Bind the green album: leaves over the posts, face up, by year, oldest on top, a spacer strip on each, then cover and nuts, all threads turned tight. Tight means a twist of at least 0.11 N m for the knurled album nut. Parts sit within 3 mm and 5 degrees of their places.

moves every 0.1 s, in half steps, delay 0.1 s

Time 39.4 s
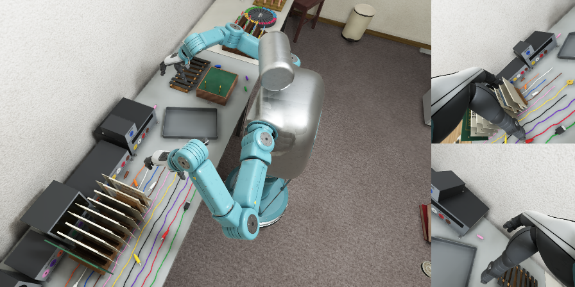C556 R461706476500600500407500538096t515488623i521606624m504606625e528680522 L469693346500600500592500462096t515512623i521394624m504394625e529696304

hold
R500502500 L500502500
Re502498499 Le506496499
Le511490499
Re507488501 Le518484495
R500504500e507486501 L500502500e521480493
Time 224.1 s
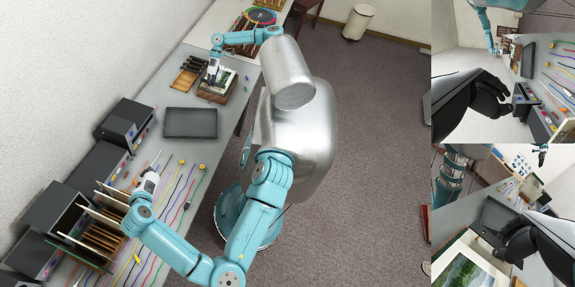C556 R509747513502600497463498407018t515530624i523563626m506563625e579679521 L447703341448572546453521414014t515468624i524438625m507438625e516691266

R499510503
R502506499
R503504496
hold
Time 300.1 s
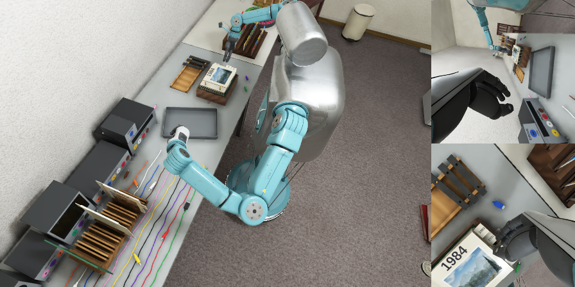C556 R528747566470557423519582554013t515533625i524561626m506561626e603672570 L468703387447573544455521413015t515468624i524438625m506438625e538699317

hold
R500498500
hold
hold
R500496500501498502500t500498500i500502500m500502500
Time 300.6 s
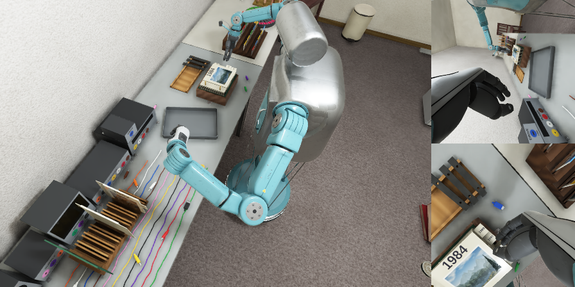C556 R528746566470557423519582554013t515533625i524561626m506561626e604672570 L468703387447573544455521413015t515468624i524438625m506438625e538699317

R498492501502494504500t500492500i500507500m500507500
R497490504503488505500
R496492505507480508500
R495494507508474511500
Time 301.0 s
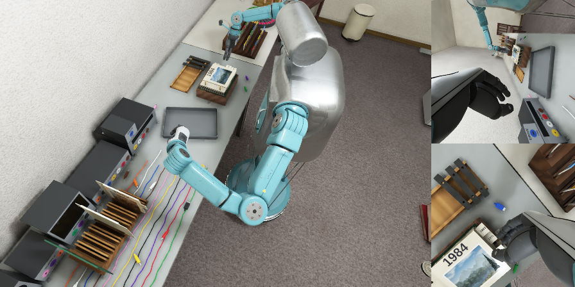C556 R528744567473558423513582556026t515526625i524567626m506567626e604671570 L468703387447573544455521413015t515468624i524438625m506438625e538699317

R493496508509470513500
R493498508510466515500
R493500508510466515500
R495500507510466515500
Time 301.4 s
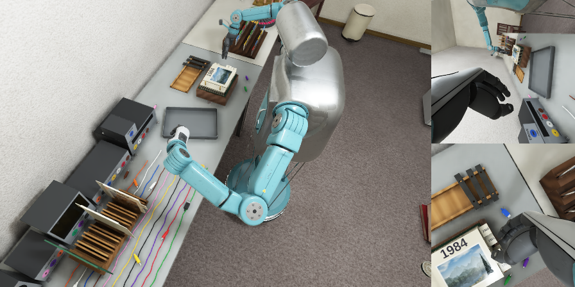C556 R527743568486561422491577563028t515525625i524568626m506568626e603672570 L468703387447573544455521413015t515468624i524438625m506438625e538699317

R495500507510466515500
R493500508511466517500
R493500508511468517500
R495500507510468515500
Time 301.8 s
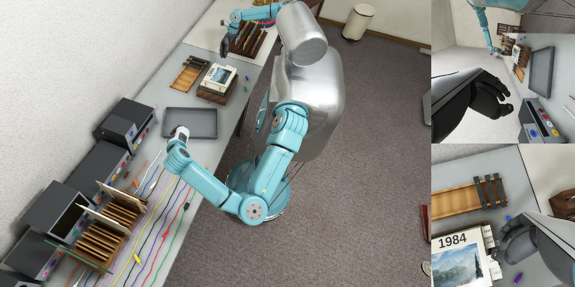C556 R526744570497566425466570563028t515525625i524568626m506568626e603672570 L468703387447573544455521413015t515468624i524438625m506438625e538699317

R495500507510466515500
R494500506510466515500
R494500506512466514500
R494500506512466514500
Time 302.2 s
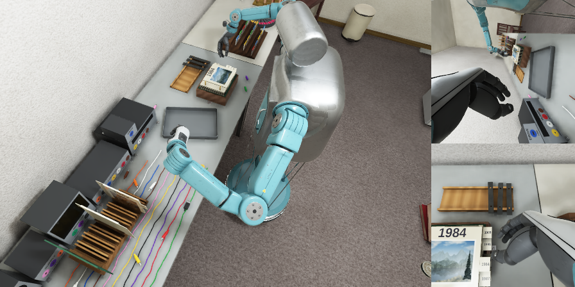C556 R525744572508572432444560557028t515525625i524568626m506568626e602673570 L468703387447573544455521413015t515468624i524438625m506438625e538699317

R494500506510466515500
R495500507510468515500
R495500507510468515500
R497500506510466515500
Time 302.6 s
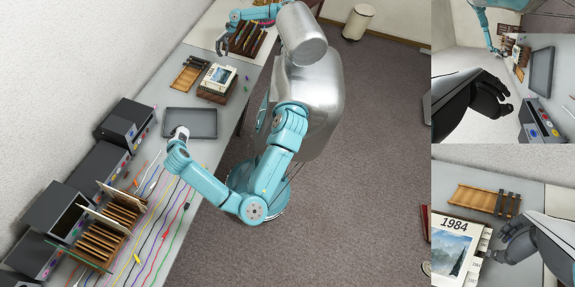C556 R524744574515579441425549545028t515525625i524568626m506568626e601674570 L468703387447573544455521413015t515468624i524438625m506438625e538699317

R496500505510466515500
R496500505510466515500
R497500506510466515500
R497500506510466515500
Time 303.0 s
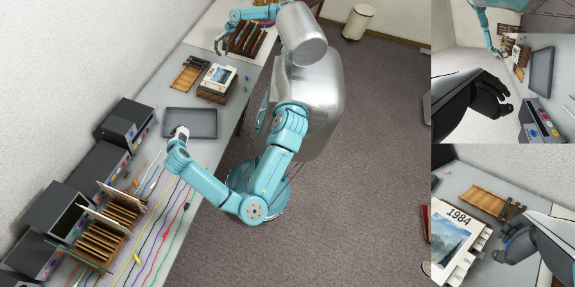C556 R523744575520585452411537528028t515525625i524568626m506568626e601674570 L468703387447573544455521413015t515468624i524438625m506438625e538699317

R496500505510466515500
R496500505510466515500
R497500506510466515500
R497500506510466515500
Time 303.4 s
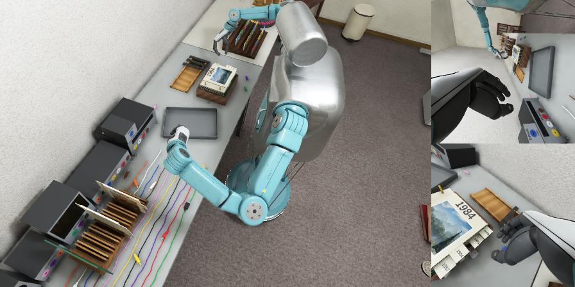C556 R523745577521591464403525507028t515525625i524568626m506568626e600675570 L468703387447573544455521413015t515468624i524438625m506438625e538699317

R497500506510466515500
R496500505510466515500
R498502505512468514500
R498502505510466515500
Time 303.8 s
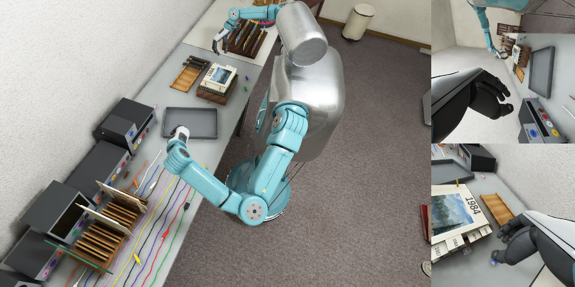C556 R522745579518595476402514484028t515525625i524568626m506568626e599676570 L468703387447573544455521413015t515468624i524438625m506438625e538699317

R498500505510466515500
R498500505510466515500e496496500
R498500505510466515500
R497500506511466517500
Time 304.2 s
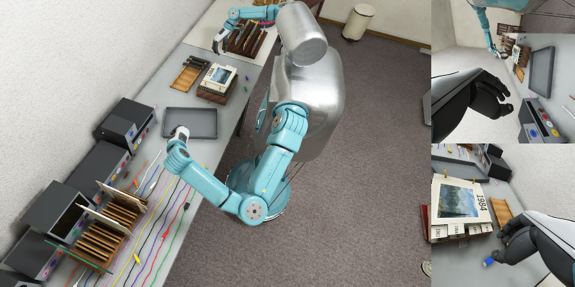C556 R521745580512599488408506461028t515525625i524568626m506568626e598676570 L468703387447573544455521413015t515468624i524438625m506438625e538699317

R498502505510468515500
R499500507509470513500
R498500505508474511500
R499502503507482508500
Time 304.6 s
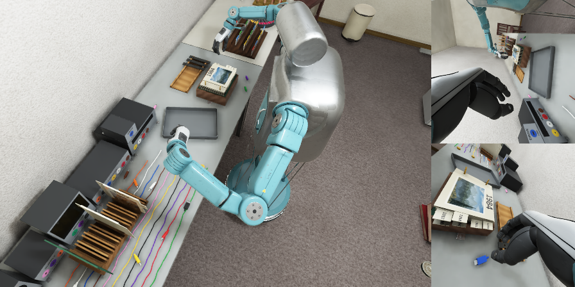C556 R520745582503600497419500441028t515525625i524568626m506568626e597677570 L468703387447573544455521413015t515468624i524438625m506438625e538699317

R501502502505488504500
hold
hold
hold
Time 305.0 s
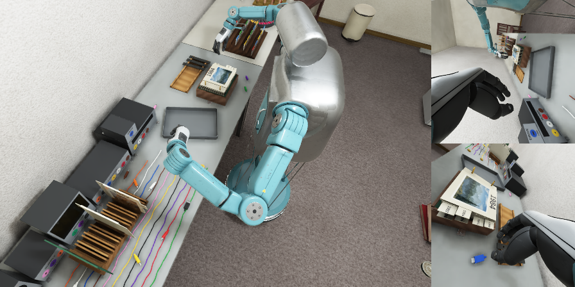C556 R520745583500600500424500435028t515525625i524568626m506568626e597678570 L468703387447573544455521413015t515468624i524438625m506438625e538699317

B499498503
B496490513
R500500500 B491480528
B487469542
B484460553
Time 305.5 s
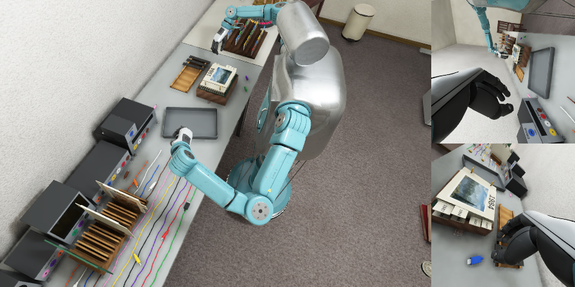C556 R516745583500600500427500432028t515525625i524568626m506568626e594678573 L472704385446573542459521411015t515468624i524438625m506438625e545699318

B481453562
B480449568
B480447570
B480448570
